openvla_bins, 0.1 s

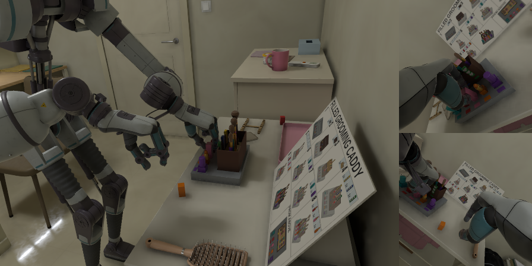R -121 76 724, 29 88 39, 95 -20 -25, 13, tips 22 34 154, 23 82 154, 9 54 93. L 33 41 941, 29 74 60, -93 8 35, 4, tips 20 -40 152, 25 -74 155, 9 -55 79. Base. Camera 528, -7 -90 -44

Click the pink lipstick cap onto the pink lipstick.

128 128 128 128 128 128 29 128 128 128 128 128 128 128 128 128 128 128 128 128 128 128 0 127 129 128 128 129 128 128 128 128 128 128 128
